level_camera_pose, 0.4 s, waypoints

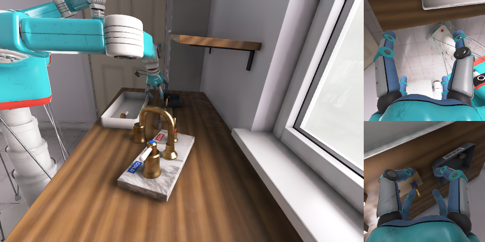R -96 276 864, 15 91 39, 84 -33 43, 56, tips 0 -35 123, 34 0 123, 0 35 123, -34 0 123. L -425 81 1017, 0 100 0, 67 0 -74, 126, tips 0 73 123, 73 0 123, 0 -73 123, -73 0 123. Base. Camera 379, 4 44 90, 100 -9 0
R476569466515591539584467543056t500500500i500500500m500500500r500500500 L394520504500600500567500426126t500500500i500500500m500500500r500500500 B500500500

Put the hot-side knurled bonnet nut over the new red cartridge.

R480571434504599510565490575056
